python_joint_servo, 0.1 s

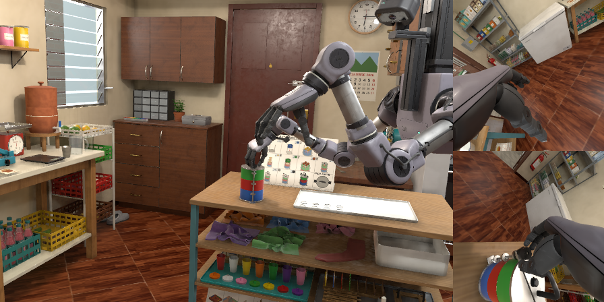R joints 25 32 96 39 -81 -32, 584 -443 969, 13 -23 -96, 85 52 -1, 32, tips 15 23 124, 23 70 125, 5 70 125, -11 40 64, -27 38 58. L joints 57 26 95 27 -115 3, 592 425 1214, 0 0 -100, -100 0 0, 96, tips 15 12 123, 26 -105 124, 5 -106 125, -16 -106 122, -40 -102 103. Torso joints 789. Base. Camera 742 1395 1357, -1 -98 -18, -100 1 4
right.servo_j([0.430, 0.552, 1.672, 0.673, -1.412, -0.567])
right.gripper.move(0.032)
right.move_thumb(0.015, 0.023, 0.124)
right.move_index(0.023, 0.070, 0.125)
right.move_middle(0.005, 0.070, 0.125)
right.move_ring(-0.011, 0.040, 0.064)
right.move_little(-0.027, 0.038, 0.058)
left.servo_j([0.994, 0.461, 1.661, 0.479, -2.000, 0.045])
left.gripper.move(0.096)
left.move_thumb(0.015, 0.012, 0.123)
left.move_index(0.026, -0.105, 0.124)
left.move_middle(0.005, -0.106, 0.125)
left.move_ring(-0.016, -0.106, 0.122)
left.move_little(-0.040, -0.102, 0.103)
torso.move(0.789)
base.move(0.000, 0.000, 0.000)

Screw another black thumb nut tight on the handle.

right.servo_j([0.550, 0.637, 1.474, 1.086, -1.533, -1.123])
right.move_index(0.022, 0.070, 0.125)
right.move_ring(-0.012, 0.040, 0.065)
right.move_little(-0.027, 0.038, 0.059)
left.servo_j([0.995, 0.461, 1.660, 0.477, -2.000, 0.044])
